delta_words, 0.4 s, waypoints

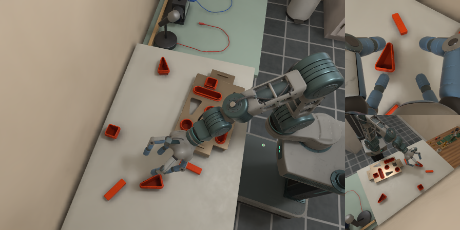R -40 837 215, -70 66 -29, 16 54 83, 82, tips 0 -50 157, 50 0 158, 0 50 157, -50 0 158. Base. Camera 961, 1 91 43, 100 -1 0

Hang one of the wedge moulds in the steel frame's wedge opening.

R left 34 down 13 near 57 tipnear 1 cw 8 tipleft 3 open 1t500501501i500500500m500500500r500500500 B500500500
